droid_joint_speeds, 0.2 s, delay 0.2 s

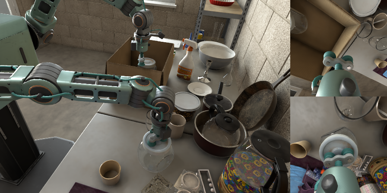R joints 98 -18 6 20 13 -77 51, 732 -46 872, 0 1 -100, 71 70 1, 0. L joints 144 -10 -22 94 -34 -49 -149, 575 270 1008, 1 -1 -100, 29 -96 1, 40. Torso joints 593. Camera 776 -494 1411, -17 78 -61, 96 26 6

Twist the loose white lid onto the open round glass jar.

[0.74, 0.30, 0.56, 1.27, 0.31, 0.76, 0.08, 1.00, 0.00, 0.00, 0.00, 0.00, 0.00, 0.00, 0.00, 0.00, 0.001]
